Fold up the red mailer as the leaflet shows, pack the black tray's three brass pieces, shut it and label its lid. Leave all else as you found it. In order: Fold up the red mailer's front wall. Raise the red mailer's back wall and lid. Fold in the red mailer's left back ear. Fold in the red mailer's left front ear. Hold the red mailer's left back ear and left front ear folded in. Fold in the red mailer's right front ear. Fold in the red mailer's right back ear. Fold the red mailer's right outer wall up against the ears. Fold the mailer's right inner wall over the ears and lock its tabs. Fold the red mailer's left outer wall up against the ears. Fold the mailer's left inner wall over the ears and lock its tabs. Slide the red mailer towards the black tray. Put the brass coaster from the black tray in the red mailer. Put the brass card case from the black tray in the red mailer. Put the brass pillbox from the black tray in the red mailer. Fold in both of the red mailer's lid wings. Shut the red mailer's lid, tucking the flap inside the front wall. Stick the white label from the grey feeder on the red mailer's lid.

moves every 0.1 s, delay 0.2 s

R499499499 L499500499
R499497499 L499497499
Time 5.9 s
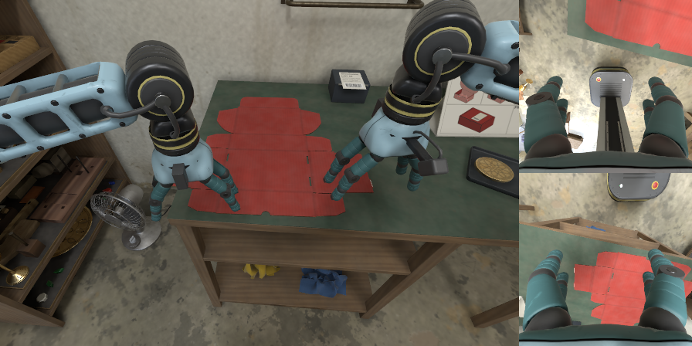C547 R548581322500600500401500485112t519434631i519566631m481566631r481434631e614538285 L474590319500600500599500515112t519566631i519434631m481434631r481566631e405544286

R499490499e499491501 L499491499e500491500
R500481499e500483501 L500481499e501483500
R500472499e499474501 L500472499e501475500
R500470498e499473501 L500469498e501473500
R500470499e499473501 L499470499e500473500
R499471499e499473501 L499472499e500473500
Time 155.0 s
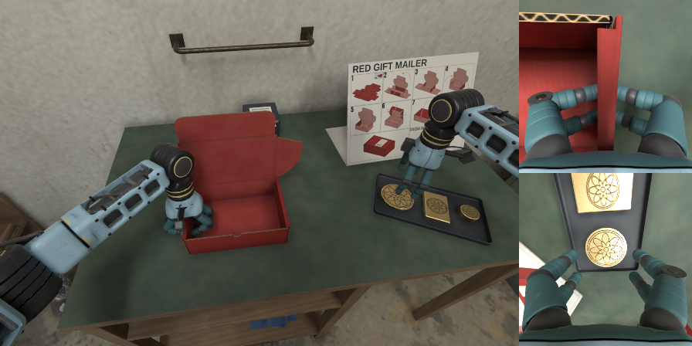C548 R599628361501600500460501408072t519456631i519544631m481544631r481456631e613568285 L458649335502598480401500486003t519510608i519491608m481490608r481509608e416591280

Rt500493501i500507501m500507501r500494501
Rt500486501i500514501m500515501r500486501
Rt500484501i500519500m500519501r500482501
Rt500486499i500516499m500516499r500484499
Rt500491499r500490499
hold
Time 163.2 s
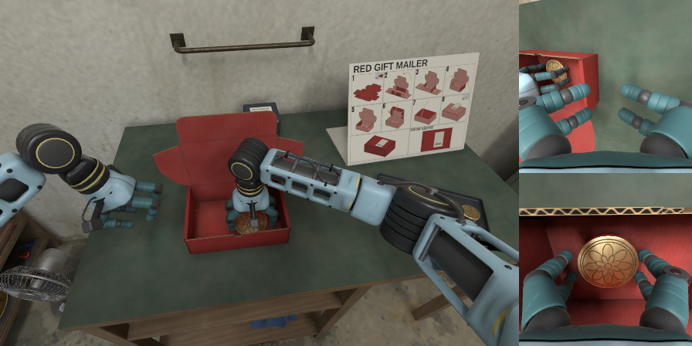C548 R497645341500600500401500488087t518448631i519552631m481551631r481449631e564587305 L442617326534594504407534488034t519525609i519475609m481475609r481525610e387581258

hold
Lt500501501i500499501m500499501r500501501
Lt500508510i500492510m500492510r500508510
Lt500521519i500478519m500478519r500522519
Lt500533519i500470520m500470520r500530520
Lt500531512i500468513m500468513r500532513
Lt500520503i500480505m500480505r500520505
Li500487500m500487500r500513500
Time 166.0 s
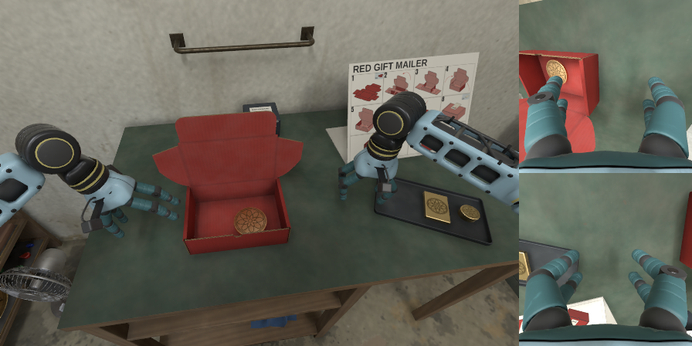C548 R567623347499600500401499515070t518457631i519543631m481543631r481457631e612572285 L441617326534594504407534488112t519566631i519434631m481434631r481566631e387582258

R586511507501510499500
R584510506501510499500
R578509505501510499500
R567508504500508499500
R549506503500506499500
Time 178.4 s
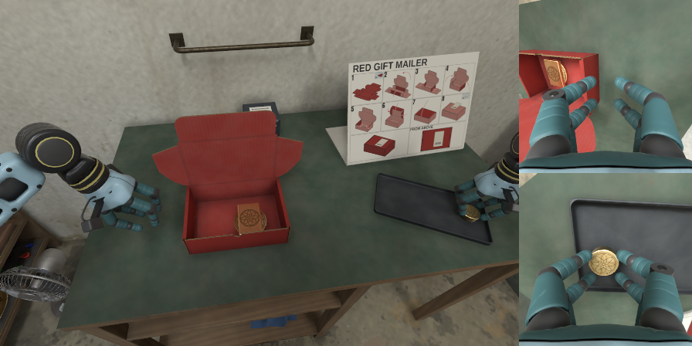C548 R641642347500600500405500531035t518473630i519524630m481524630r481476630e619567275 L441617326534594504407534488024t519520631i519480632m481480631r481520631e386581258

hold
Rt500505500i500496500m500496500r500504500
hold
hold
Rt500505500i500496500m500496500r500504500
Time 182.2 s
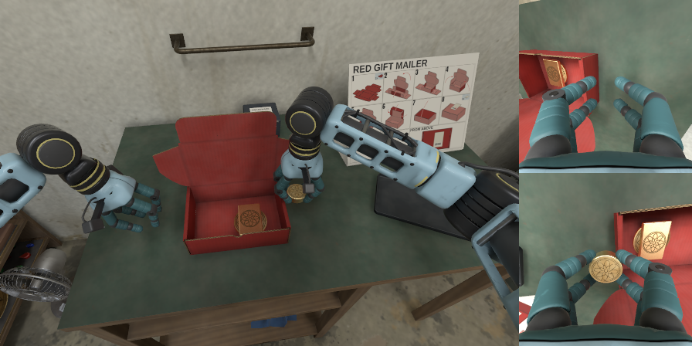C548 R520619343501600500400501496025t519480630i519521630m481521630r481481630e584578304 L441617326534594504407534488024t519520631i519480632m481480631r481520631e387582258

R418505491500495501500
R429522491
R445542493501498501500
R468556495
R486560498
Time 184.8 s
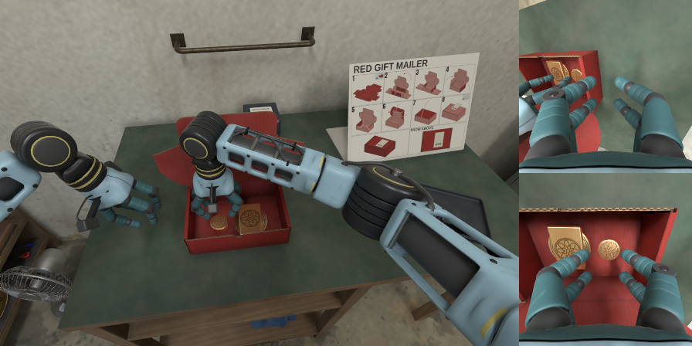C548 R479625339499600501401499486042t519471631i519529631m481529631r481471632e549578308 L441615328535593508406535501024t519520631i519480632m481480631r481520631e387581257

R576474511507464509500t500505500i500495500m500495500r500505500e583492490 L496480513522528500500
R578476511507461510500t500504499i500495499m500495499r500506499 L496480514522528500500
R574476512509461510500t500510497i500485496m500485496r500515495 L495480514523528500500
R568477513511461512500t500504499i500495499m500495499r500506498 L495481514523529500500
R556477515515462514500t500499501i500501501m500502501r500497501 L495481513523529500500
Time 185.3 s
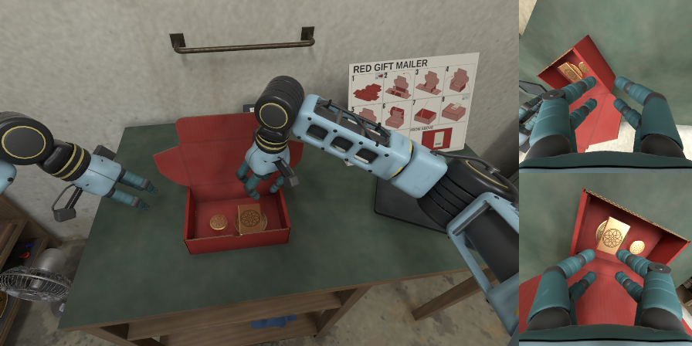C548 R506611344485599506417491446027t519479631i519522631m481522631r481479631e580575307 L439607334542588522417527548024t519520631i519480632m481480631r481520631e384579255

R545477517518463516500m500506502 L495481514522529500500
R534477519521465519500 L495481514522528500500
R528478520523466520500 L495481515522527500500
R521480523523469520500r500499500 L498484518520525500500
R515483525521472518500i500501500 L501487521517521500500
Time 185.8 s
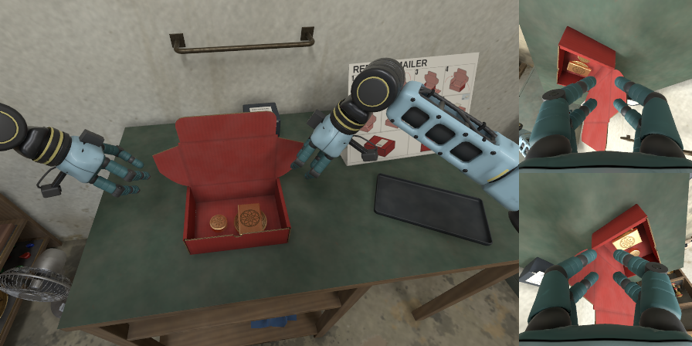C548 R528601351459591512460495408022t519481631i519519631m481519631r481481631e604572294 L437599340553580529446505584024t519520631i519480632m481480631r481520631e384578255

R505488525516479514500 L505493522513516500500
R497494523510486509500 L506496521509510500500
R494498515505493505500 L505499514
hold
hold
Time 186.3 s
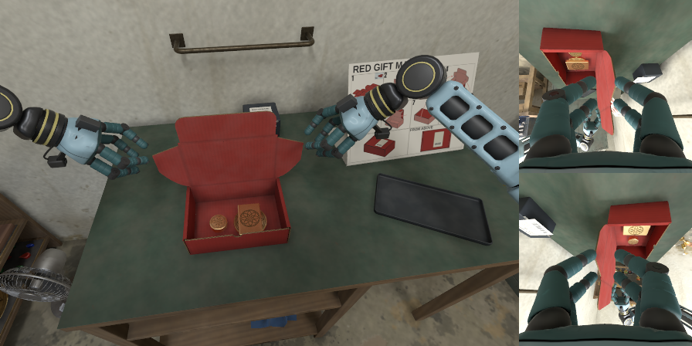C548 R533594361434574514496515401023t519480631i519520631m481520631r481480631e607574290 L438594349562573529473484595024t519520631i519480632m481480631r481520631e388580262

L500498498
hold
hold
hold
hold
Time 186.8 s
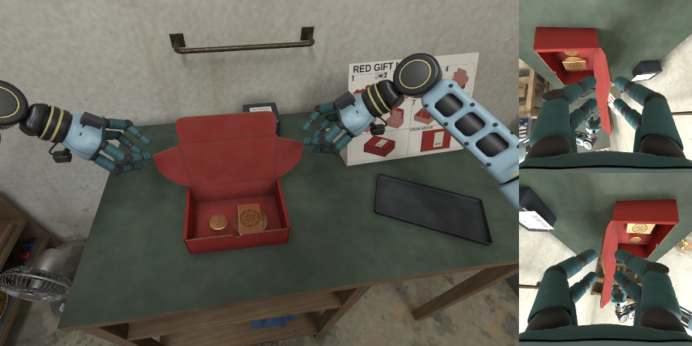C548 R532594363432572514498517401023t519480631i519520631m481520631r481480631e606574291 L438594351562572530474483595024t519520631i519480632m481480631r481520631e389580264

R500499499
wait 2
R495505500 L505505501
R489511501 L510511504
R483518501 L516519507
R479521502 L519523509
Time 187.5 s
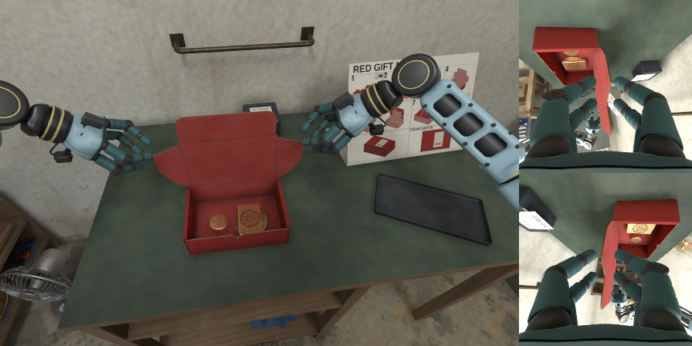C548 R531595363432572514498517401023t519480631i519520631m481520631r481480631e605574291 L439594351562572530474483595024t519520631i519480632m481480631r481520631e389580264

R480521502 L519522508
R483517501 L516518506
R490511500 L510511503
hold
R499501499 L502500499
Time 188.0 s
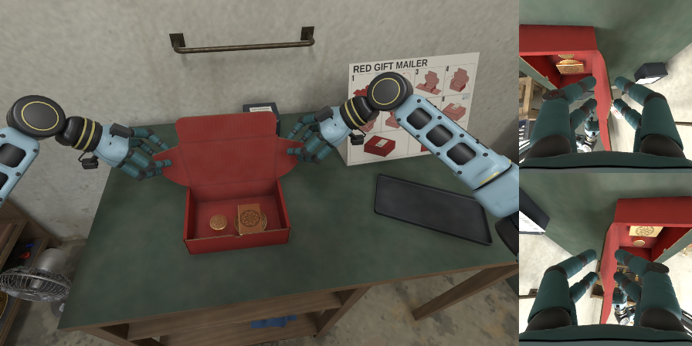C548 R523603364432572514498517401023t519480631i519520631m481520631r481480631e601578293 L446603355563572530474483595024t519520631i519480632m481480631r481520631e393584266

Rt500505500i500495500m500495500r500505500 Lt500495500i500506500m500506500r500494500
hold
Rt500505500i500495500m500495500r500505500 Lt500494500i500506500m500506500r500494500
Rt500505500i500495500m500495500r500505500 Lt500494500i500506500m500506500r500494500
Rt500505500i500495500m500495500r500505500 Lt500494500i500506500m500506500r500494500
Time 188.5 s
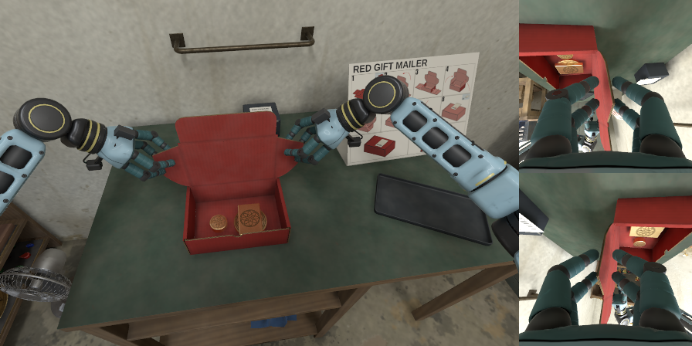C548 R522604365432572514498517401016t519484631i519516631m481516631r481484631e600579293 L447604355562572530474483595015t519516631i519484632m481484631r481516632e394584267

Rt500505500i500495500m500495500r500505500 Lt500494500i500506500m500506500r500494500
Rt500505500i500495500m500495500r500505500 Lt500494500i500506500m500506500r500494500
Rt500505500i500495500m500495500r500505500 Lt500494500i500506500m500506500r500494500
Rt500505500i500495500m500495500r500505500 Lt500496498i500507497m500506497r500493497
Rt499501500i500499500m500499500r500503500 Lt500489494i500518490m500516491r500483491
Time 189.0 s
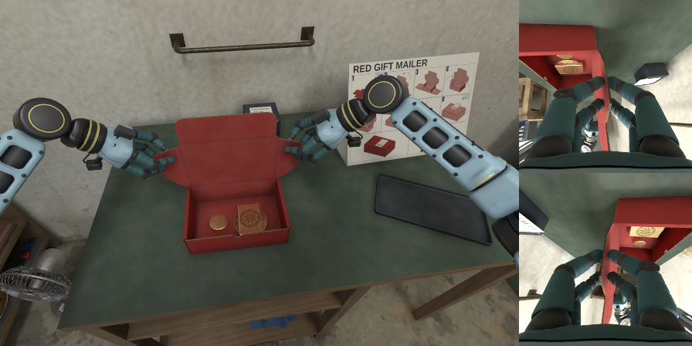C548 R523604365432572514498517401002t519491631i519510631m481510631r481490631e601579293 L447604355562572530474483595001t519508632i519491632m481491632r481509632e394584267

Rt499508496i500489495m500489495r500510495 Lt500483489i500527482m500525483r500474483
Rt500514491i500478487m500479487r500520488 Lt500482489i500528482m500526483r500473482
Rt500519489i500472482m500472482r500527483 Lt500483490m500525484
Rr500525484 Lr500474483
Rm500474484 Li500526483
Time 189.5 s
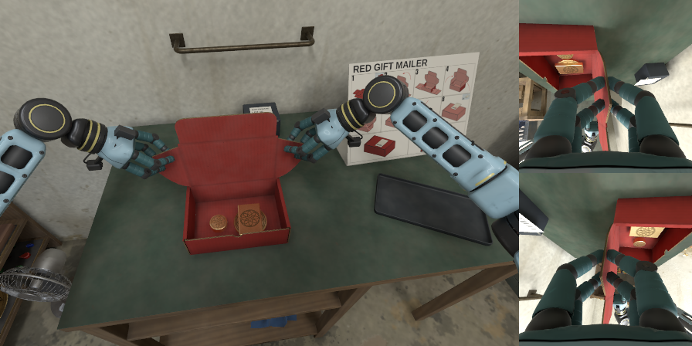C548 R522604364432572514498517401000t519494631i519507631m481507631r481493631e600579293 L447604355562572530474483595000t519506630i519493631m481494630r481507631e394584267

Rr500525484
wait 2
R501499496500506500500 L500499496499494500500
R500499493499513500500 L501499493498487500500
R500499487496524500500 L503499488497476499500e486500480
R498499483494532501500 L506499483495468497500
R496499480493537503500e519494484 L508499481494463495500
R494500479493539505500 L511500481494461494500
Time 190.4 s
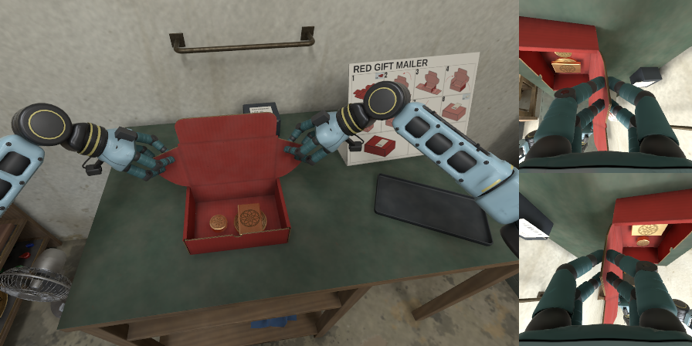C548 R522604363435573521485515402000t519494630i519507631m481507631r481494630e603579291 L447604354558573536462485591000t519507630i519493631m481494630r481506631e392585263

R491500481493539507500 L514500484495461492500
R489501482493539508500 L516501486496461491500
R486501484494539509500 L517501489497461490500
R485501486496539510500 L519501490498461489500
R484503486500538513500 L520503490502463487500
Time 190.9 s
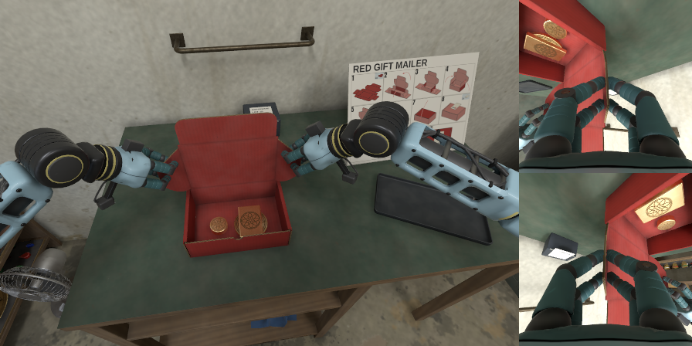C548 R520604356450573547435504424000t518494630i519507630m481507631r481494630e609578286 L451604348537572558418496558000t519507630i519494630m481493630r481506631e388586256

R484505485504535515500 L520505489507466487500
R486508482510528517500 L517509486514472486500
R490512481515520517500 L515512484519479488500
R495517479523512514500t500516491m499473482 L510517480525488492500
R499521477528505510500 L507521478530495498500t500485492m500527483r500476485
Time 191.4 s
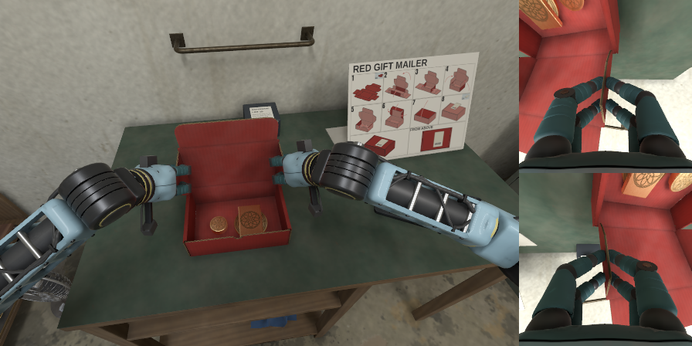C548 R515605351468564570406489467000t518495630i519507631m481507631r481494630e602588286 L458605344514564575401511510000t519506630i519493631m481493631r481506630e395595255

R501526476532502506500t501515492r499523486 L505526476533499502500
R502529477533499504500 L504529477533500504500
R502529480531498502500 L503529480530502505500
R502526483527496501500 L503526483526504506500
R501518489518496500500m499471481 L502519489517504505500
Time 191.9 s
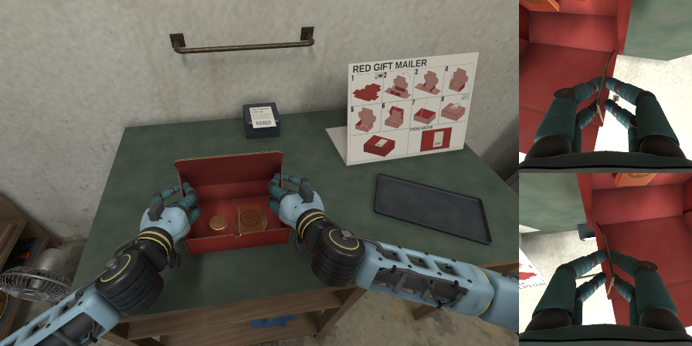C548 R514612343469527591405486472000t519495629i519508631m481508631r481495629e605598271 L460612336508527596401514504000t519506629i519493631m481492631r481505630e397604235

R500510493 Li500527483m500528482r500477486
hold
hold
Rt500515493i499472482r499523486
R499501500 L501501499
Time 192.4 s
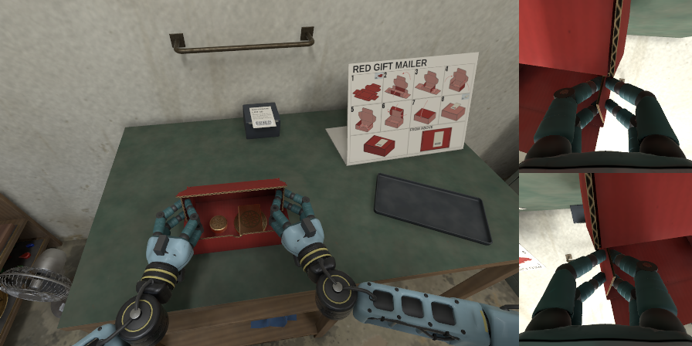C548 R515619338465503594406493465000t519495629i519508631m481507631r481494630e605601264 L461619332510504599401506510000t518506629i519493631m481492631r481505630e399606225

Lt500492497i500515492m500515492r500488494
Lt500499500i500500499m500501500r500500499
Lt500502500i500498500m500498500r500502500
Lt500504500i500496500m500496500r500504500
Lt500504500m500496500
Lm500497500
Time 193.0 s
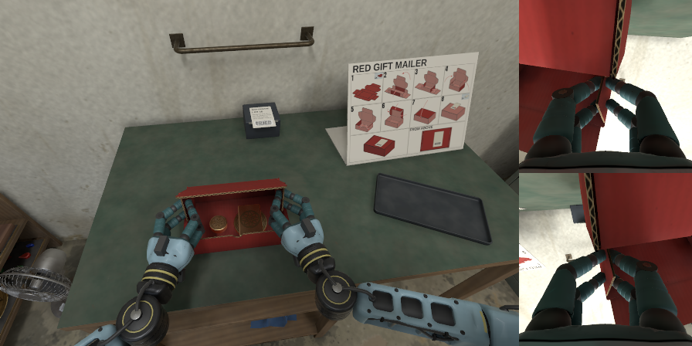C548 R515619338465503594406493466000t519495630i519508631m481507631r481494630e605601264 L461619331511503599401506510001t518508630i519490631m481490631r481508630e399607225

hold
hold
Lt500500499
hold
L499500494500501501500
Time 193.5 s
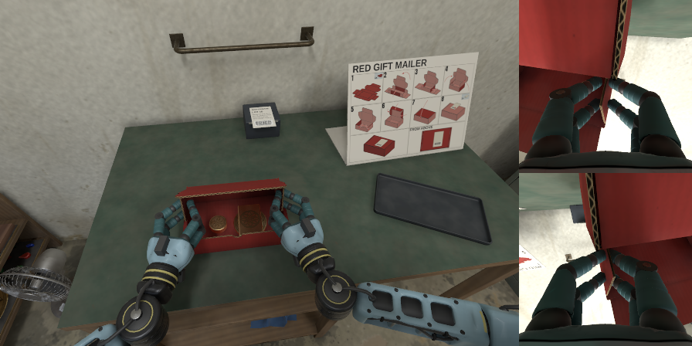C548 R514619338465503594406493465000t519495630i519508631m481507631r481494630e605601264 L461619332511504599401506510008t518511630i519488631m481487631r481511630e399607226

Ri499471481m499471481r499522487 L497499484500502502500
L496499474500502502500t500498500
L496498469
L485495477494500506500i500499500m500499500r500501500
L468489493484499515500t500501501i500498500r500502501
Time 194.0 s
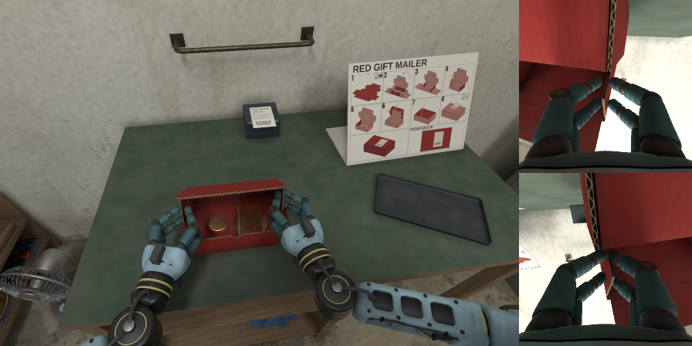C548 R514619338465504594406494465000t519495630i519508631m481507631r481494630e605601264 L460619326512504599401504512007t518511629i519488631m481487631r481511630e397604223

L459484510475503523500t500503502
L462480521471510527500r500502501
L472478526470518528500r500502500
L480475529471523527500t500501500
L488473527471528523500
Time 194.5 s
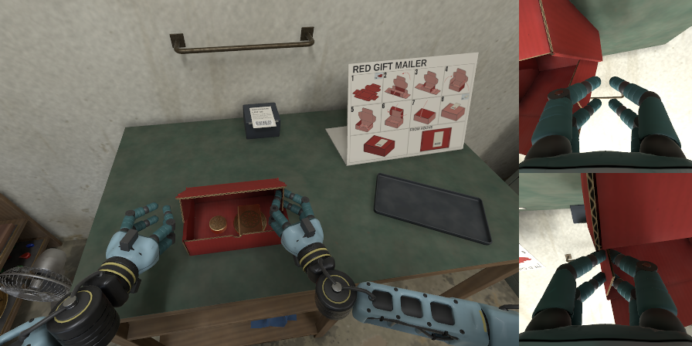C548 R515619338465504594406494465000t519495630i519508631m481507631r481494630e605601264 L447614327513534593403483520011t518513631i519486631m481486631r481513631e383588226

Rt500514493i499471481m499471480r499522488 L494471524472532518500
L501469518473535513500
L508467512474538508500
L516463503476538504500
L523459494479537502500
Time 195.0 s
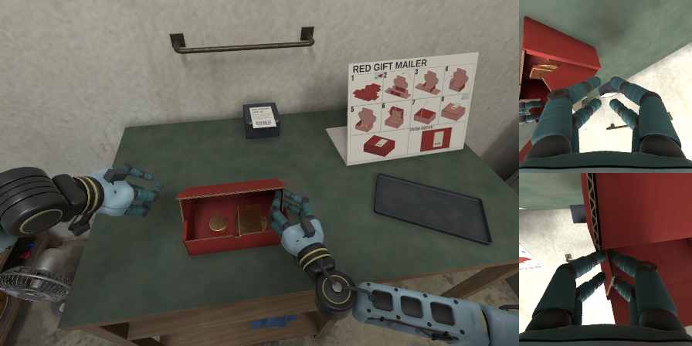C548 R515619338465504594406494466000t519495630i519508631m481507631r481494630e605601264 L443605337529573561429473565012t518514631i519486631m481486631r481514631e378572243

L532458486483532501500
L543461482488525503500
L555471485491519505500
L567484492493513509500
L574494499493510511500
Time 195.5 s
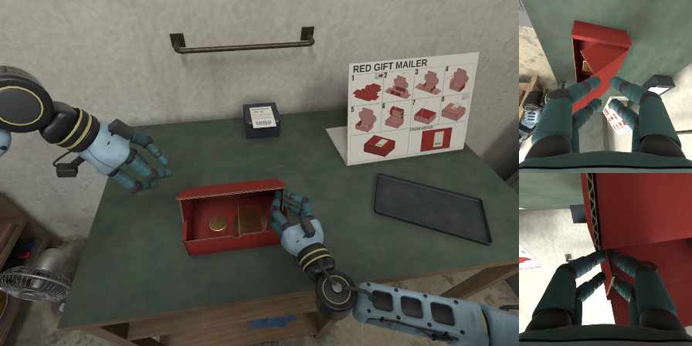C548 R515619338465504594406494466000t519495630i519508631m481507631r481494630e605601264 L455588333545586522468493595012t518514631i519486631m481486631r481514631e385571264

L578501504494508513500
Rt501514494i499471480m499471480r499521488 L580503505495507513500
L580504506495507514500
L566507501496505511500
L542511492498503507500
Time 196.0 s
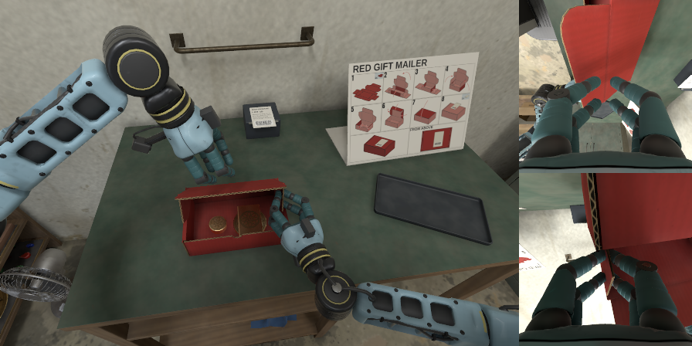C548 R514619338465504594406494466000t519494630i519508631m481507631r481495630e605601263 L486587333532595507484499599012t518514631i519486631m481486631r481514631e408567288

L518515484501501502500
L505516479504500500500
Rt500514493i499471480m499470479r499520489 L501518479505500500500
L502520481505500500500e488510494
L501521484507500501500
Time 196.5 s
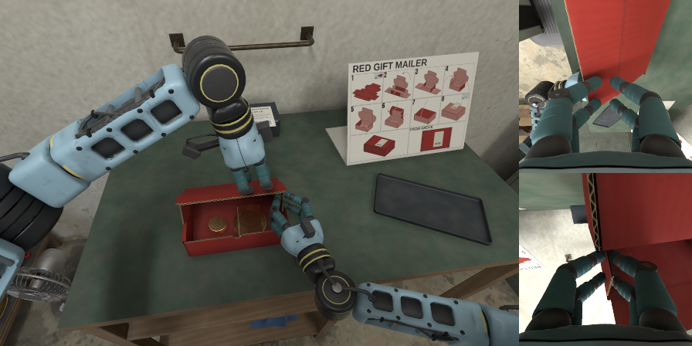C548 R514619338465504594406494465000t519494630i519507631m481508631r481495630e605601263 L501592329524597505487498599009t518514631i519489630m481486631r481514631e424565295

L501520486508500501500i500493503
L500519489510500501500i500491504
L499517490511500501500i500489504
L499514492509500501500i500487505
L499509495506500500500i500486505
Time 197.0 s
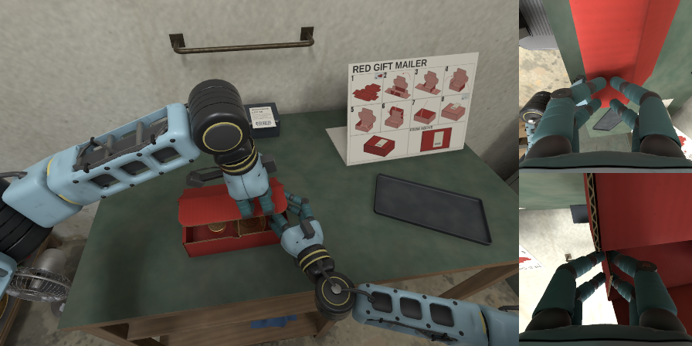C548 R514619338465503594406494465000t519494630i519507631m481508631r481495629e604601263 L501599323522596517488486598005t518514631i519493628m481486631r481514631e420568292

Li500489503
Li500492502
L500502499
Ri499472481m499470479r499520490 Li500496501
Rt500511495i499478486m499476485r499515493 L500501499499499499500i500503499
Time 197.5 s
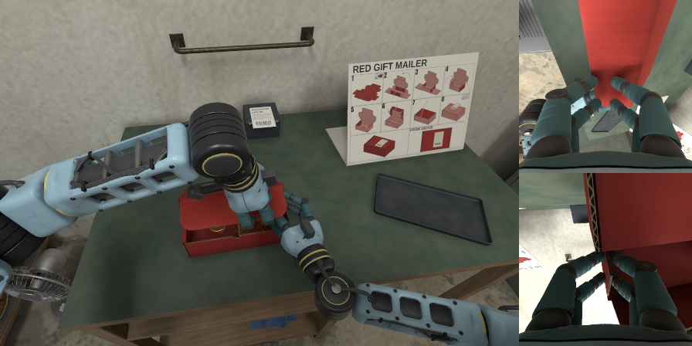C548 R514620338465503594406494465000t519494630i519507631m481508631r481495629e604601263 L501602322521595524488479597017t518514631i519481632m481486631r481514631e418570291

Rt500504498i500492496m500491496r500505498 L498497501497497499500i500506498
Rt500499500i500501500m500501500r500499500 L497492503494495499500i500507498
Rt500497500i500503500m500503500r500497500 L497489505492496498500
R500499498t500495500i500505500m500504500r500495500 L497487506491497498500t501499500
R502500492500496499500t500494500i500505500m500504499r500493500 L498490505i500503499
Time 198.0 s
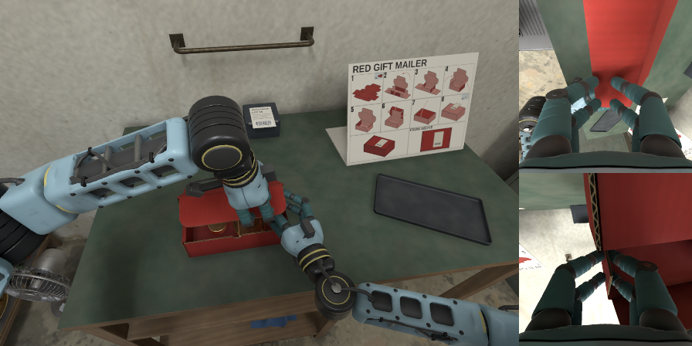C548 R514619338465503594406494466000t519492631i519508631m481510632r481493630e604601263 L501600323521596521485482597015t518514631i519483632m481486631r481514631e418569292

R505500485500493497500t500495500 Li500504499
R509499477500493497500t500498500r500497501
R513498475499496497500t500494500i500507500m500506500r500493501 Lt499500500i500505499
R519496487496500493500t500483500i500518500m500518500r500482501
R525492503491501486500t500472500i500529500m500528500r500471500 Li500505499
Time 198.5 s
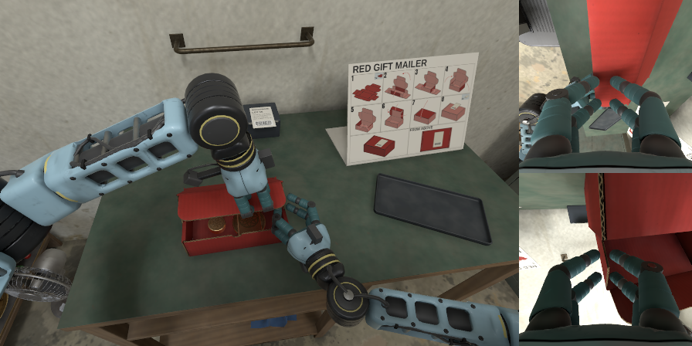C548 R517619333459505591409496460012t519485631i519514631m481514631r481486630e609597262 L501597324522597514483489598014t519514631i519484631m481486631r481514631e420568293

R529488519486499477500t500473500i500529500m500529500r500471500
R528484527483494470500t500482500
R520480530482487467500 Li500504499
R512477531481481468500
R505475530480476470500
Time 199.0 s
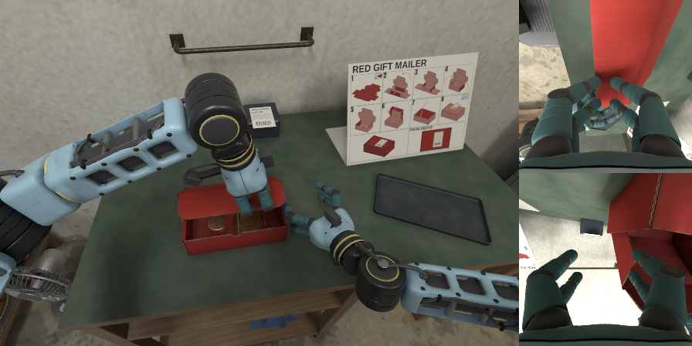C548 R527616337462531587412515456076t519453631i519546632m481545631r481455631e618583264 L501597324522596514483489598011t518514631i519486631m481486631r481514631e420568293

R501473528480472473500 Li500501500
R496472521480468477500m500499500 Li500499500
R491470514479465482500 Li500498501
R487471508478465488500
R483474507476467494500 Li500497501
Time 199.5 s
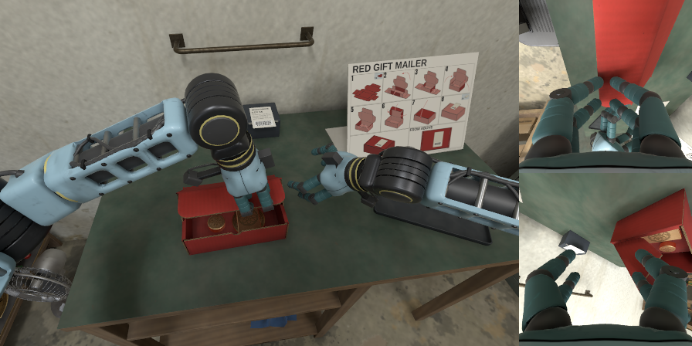C548 R530606349456569557445529422080t519452631i519548631m481549631r481452631e619568275 L501597324522596515483489598008t518514631i519489630m481486631r481514631e420568293

R480484509473476502500 Li500496501
R476494515471487509500
R473505521468499515500 Li500496501
R471513525466508518500 Li500496501
R471517527465513520500
